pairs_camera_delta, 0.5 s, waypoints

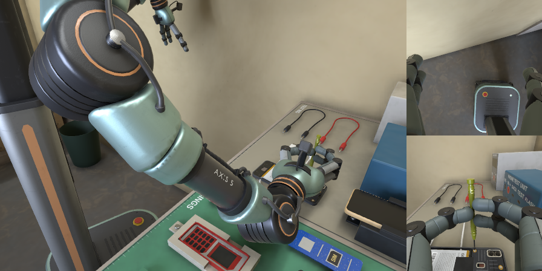R 238 33 570, 61 -40 69, 80 30 -52, 0, tips 0 -10 130, 12 6 131, -12 6 131. L -107 -361 1070, 31 69 65, 55 43 -72, 126, tips 0 75 145, 12 -74 147, -12 -74 147. Base. Camera 398, 0 -86 -51

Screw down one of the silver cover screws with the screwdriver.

R: position x=-1 y=+3 z=-2 rotation rx=+0.0 ry=+15.8 rz=+9.4 thumb thumb_x=+0 thumb_y=+18 thumb_z=-15 index index_x=+0 index_y=-15 index_z=-10 middle middle_x=+0 middle_y=-17 middle_z=-13 | L: position x=+1 y=+0 z=+0 | base forward=+0 left=+0 turn_left=+0.0
